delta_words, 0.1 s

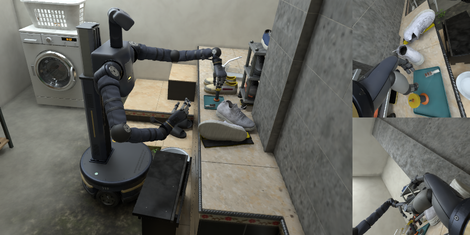R 79 719 1330, 29 -37 88, 67 -58 -46, 56, tips 15 11 125, 23 82 125, 6 82 125, -10 40 66, -21 39 60. L 320 741 1638, -1 100 0, -32 -1 95, 35, tips 15 -22 124, 24 -71 125, 6 -72 125, -10 -40 66, -21 -39 59. Base. Camera 1564, 3 53 85, 100 -6 0

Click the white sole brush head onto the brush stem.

R right 0 open 1t500499500i500500500m500500500r500500500l500500500 L left 19 down 29 near 35 cw 7 tipright 1 close 8t500493499i500503500m500504499r500500499l500500499
